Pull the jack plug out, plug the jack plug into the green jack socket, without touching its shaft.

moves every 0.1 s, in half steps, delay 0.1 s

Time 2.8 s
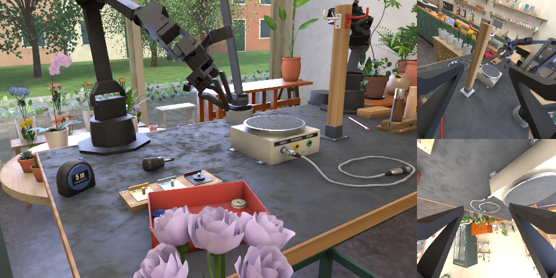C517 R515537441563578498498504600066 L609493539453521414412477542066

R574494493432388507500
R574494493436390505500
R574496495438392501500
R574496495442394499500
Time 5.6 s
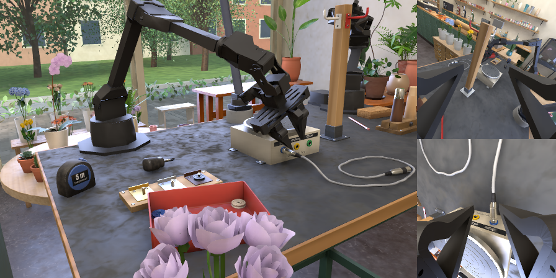C517 R548562439540588526425548453036 L609493539453521414412477542066

R512546524
R516532520
hold
R510498506500500496500
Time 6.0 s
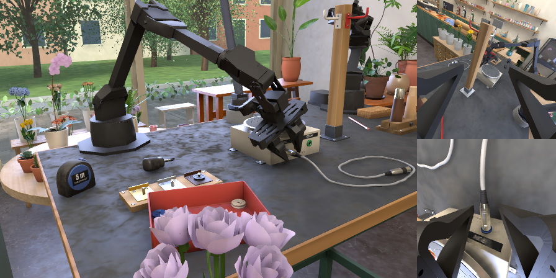C517 R548569442538588528425547453036 L609493539453521414412477542066

R508492504
R506490502500500496463
hold
hold
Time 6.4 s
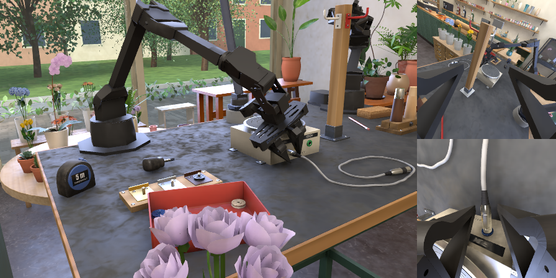C517 R549570442538588529425548454023 L609493539453521414412477542066

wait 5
R506480478496504494500
R509470454492508490500
R509460432490514486500
R510452414488518484500
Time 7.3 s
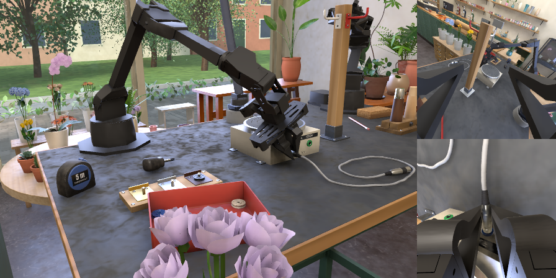C517 R549570442538588529425548454009 L609493539453521414412477542066

R510446402488522484500
R508444396488524484500
R506444398486522484500
R506444400486518482500
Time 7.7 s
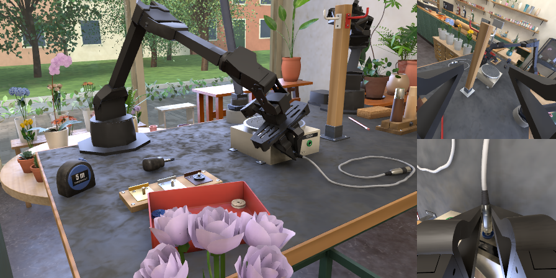C517 R550569441539588527425548454009 L609493539453521414412477542066

R506444400488520484500
R506444400488522484500
R504444400
R504444402
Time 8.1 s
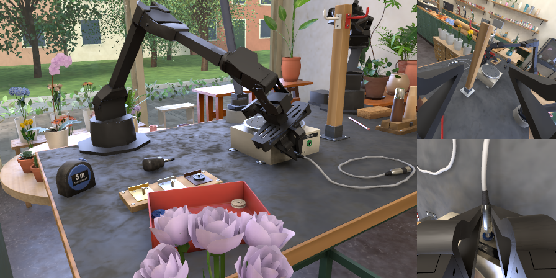C517 R551569439540588526425548455009 L609493539453521414412477542066

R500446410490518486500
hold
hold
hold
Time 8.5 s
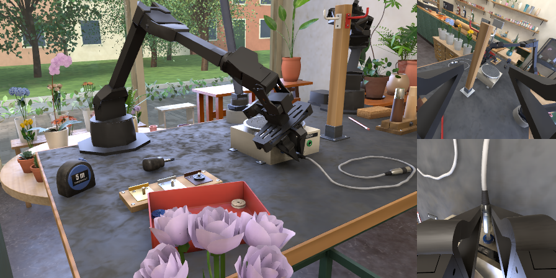C517 R551569438540588526425548455009 L609493539453521414412477542066

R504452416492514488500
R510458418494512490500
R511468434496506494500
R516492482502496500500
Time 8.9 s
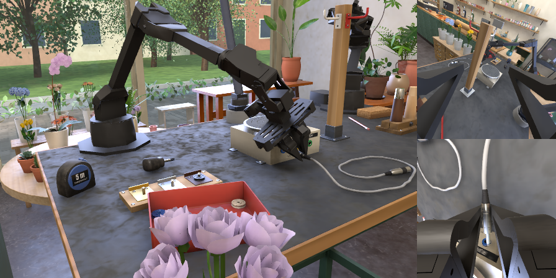C517 R551567428544587523424549458011 L609493539453521414412477542066

R530494507502492500500
R534490505502492500500
R528486499
R520482494
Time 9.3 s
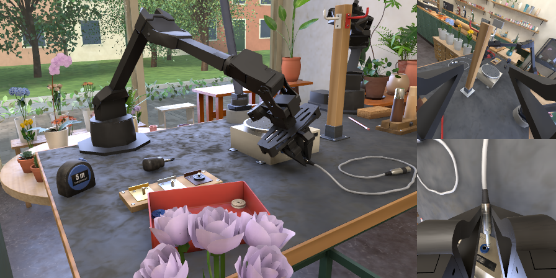C517 R553569429540588527424548456009 L609493539453521414412477542066

hold
hold
R532478509494502494500
R552480523492504492500
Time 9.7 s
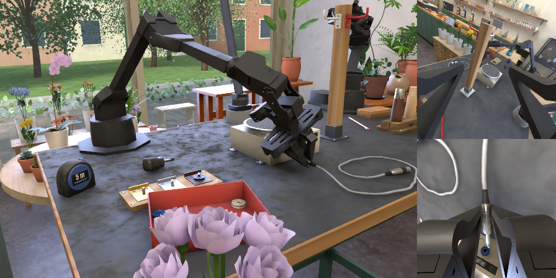C517 R554570429540588527424548456009 L609493539453521414412477542066

R577480541490502490500
R593480556488502490500
R597478558488502490500
R591476552488502488500
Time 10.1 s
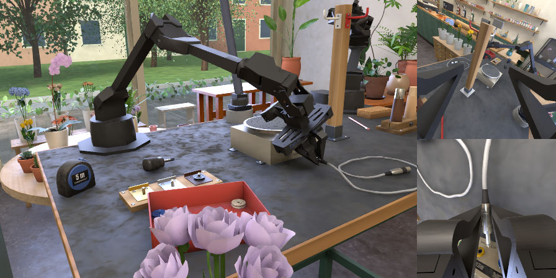C517 R564570436542588522424548456009 L609493539453521414412477542066

R579474542
R563472531490502488500
R544458523492500488500
R526444518492500488500
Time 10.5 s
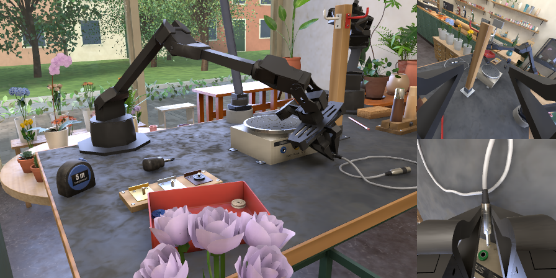C517 R573571443545587519425548454009 L609493539453521414412477542066

R514442514
R508442512
R504442514
R504446514
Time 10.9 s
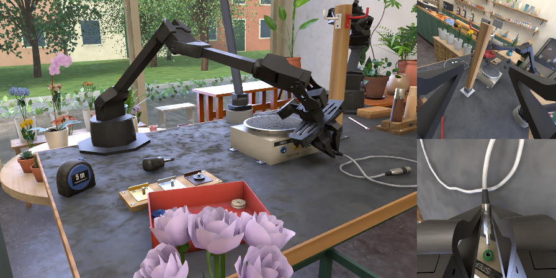C517 R573570444545587518425548454009 L609493539453521414412477542066

hold
hold
hold
hold
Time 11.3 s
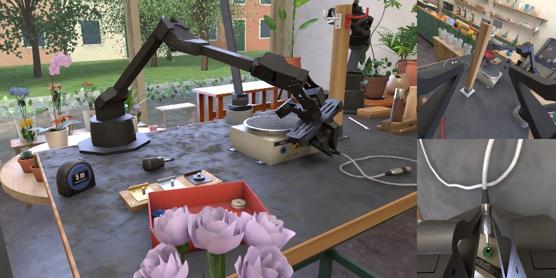C517 R573570445545587518425548454009 L609493539453521414412477542066

R510446508
R510446510496500488500
R510446510
hold
hold
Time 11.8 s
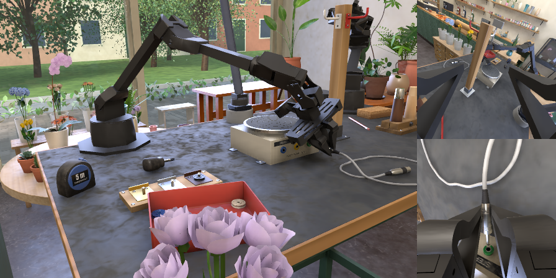C517 R572569446546587518425548454009 L609493539453521414412477542066

hold
R510448510496498492500
R506450516494498494500
R503452528494494494500
R505456538496492494500
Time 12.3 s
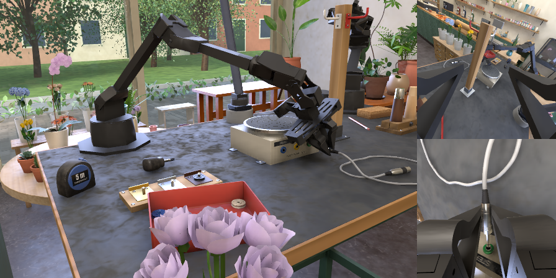C517 R572569447545588517425547453009 L609493539453521414412477542066

R505460540498494494500
R507460540500496494500
R507462540500494492500
R507464538498492494500
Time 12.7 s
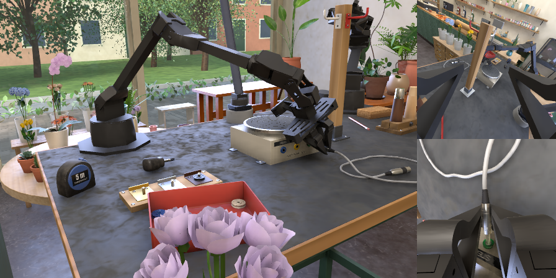C517 R571570450545588517425547453009 L609493539453521414412477542066

R507478534502490498500
R505490530506490502500
R503494530510488504500
R505494528512488504500
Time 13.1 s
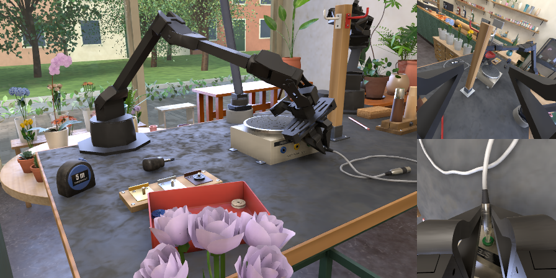C517 R570570451543588520426547453009 L609493539453521414412477542066

R503494532512488506500
R503494534512488506500
R503494536510490506500
hold
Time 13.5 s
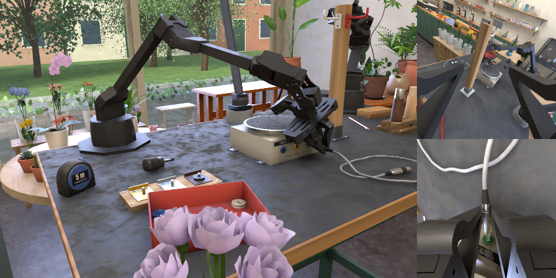C517 R570570451540588525426548453009 L609493539453521414412477542066

hold
R503486560506488502500
R502480586506482502500
R500482606506478502500
R498486624506474504500
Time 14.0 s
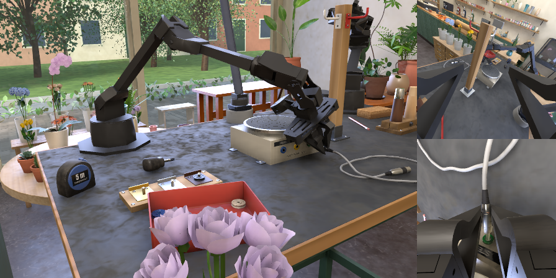C517 R570570451540588526426548453009 L609493539453521414412477542066

R500488624506476506500
R502488622508478506500
R504488616506478504500
R506490614506474504500
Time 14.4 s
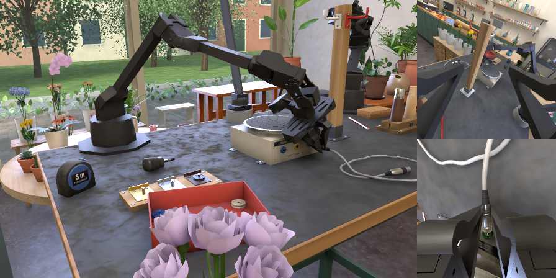C517 R568569453539588527426548453009 L609493539453521414412477542066

R508490612504474502500
hold
hold
R506486606504480502500
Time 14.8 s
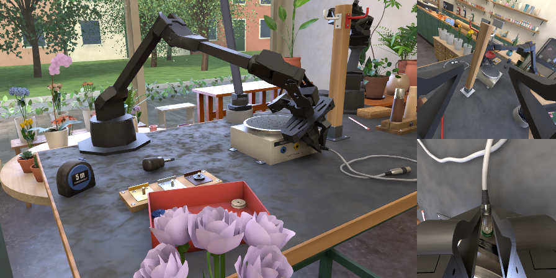C517 R568569453539588527426548453009 L609493539453521414412477542066

R504484604504484502500
R502484602504482502500
R504484602504480502500
hold
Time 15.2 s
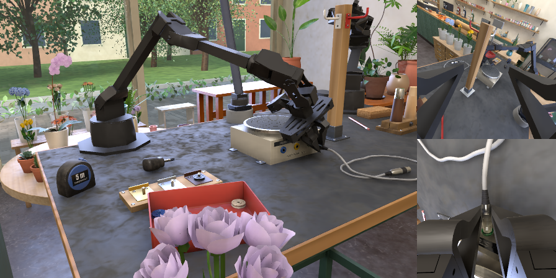C517 R568569454540588527426548453009 L609493539453521414412477542066

hold
hold
R505490572504484502500
R507492542504490502500
R508486514500496498500
R508478490498500496500
R508474478498504494500
R509472468496504492500
R509470466496506492500
R509470468
R508474478496504494500
R508478488498502494500
R508478490498500496500
R508478492
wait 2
R508470496498500494500
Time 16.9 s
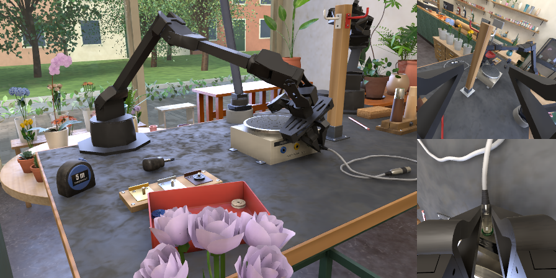C517 R568569454539588527426548453009 L609493539453521414412477542066

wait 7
R508476496498500494510
R508480494498500496520
hold
hold
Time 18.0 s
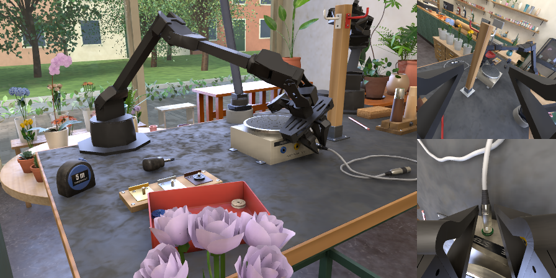C517 R568570454539588527425547453029 L609493539453521414412477542066

hold
R510470492
R500440484496500492500
R488404476496500490517
R485368460494502488500
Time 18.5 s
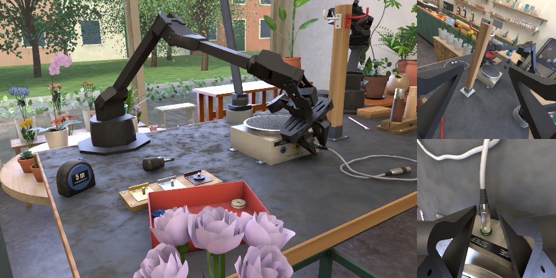C517 R567570454538588528425547453031 L609493539453521414412477542066

R483346448494504486531
R483358446494504488500
R489372450
R495398464
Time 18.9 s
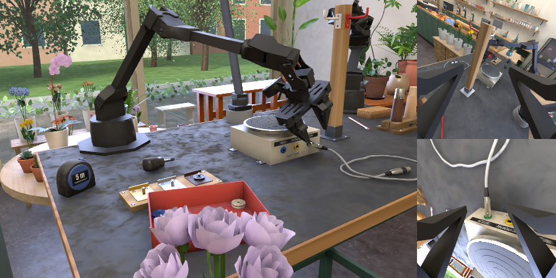C517 R563556448539588527426548453066 L609493539453521414412477542066

hold
hold
hold
hold
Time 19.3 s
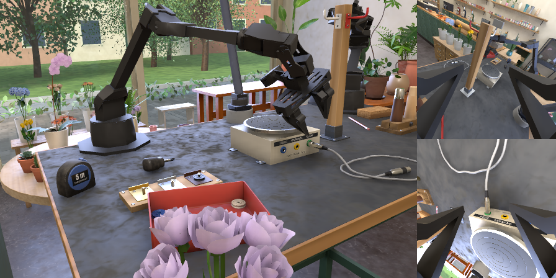C517 R562551445539588527426548453066 L609493539453521414412477542066

hold
hold
hold
hold
